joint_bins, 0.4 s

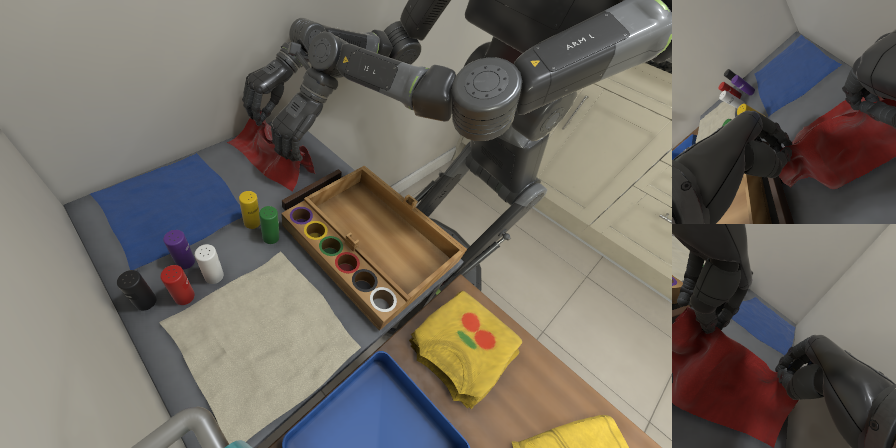R joints 5 19 3 102 30 -53 -11, 502 -285 83, 28 9 -96, 94 16 29, 0, tips 18 53 119, 23 60 126, 4 54 124, -13 53 122, -28 54 109. L joints 61 -11 -85 60 29 -80 87, 486 -150 83, -10 -5 -99, -98 -17 10, 0, tips 18 -49 120, 23 -61 126, 4 -56 124, -12 -54 122, -27 -55 109. Torso joints 397. Base. Camera 755 425 608, -37 -50 -78, -86 50 8

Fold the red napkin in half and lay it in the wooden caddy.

128 128 128 128 128 128 128 0 128 128 128 128 128 128 128 128 128 128 128 128 128 128 128 128 128 128 128 128 128 128 0 128 128 128 128 128 128 128 128 128 128 128 128 128 128 128 128 128 128 128
